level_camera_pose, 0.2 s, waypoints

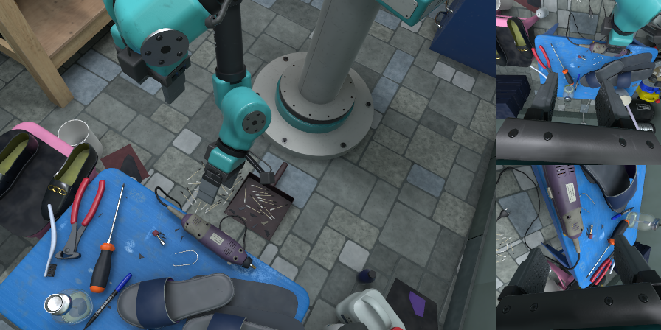R -17 771 293, -30 77 -56, -43 -64 -64, 85. L -107 484 362, 0 100 0, 81 0 -59, 50. Camera 917, 6 91 41, 100 -7 0
R496693323470577444457436436085 L473621340500600500581500441050

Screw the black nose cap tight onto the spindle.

done
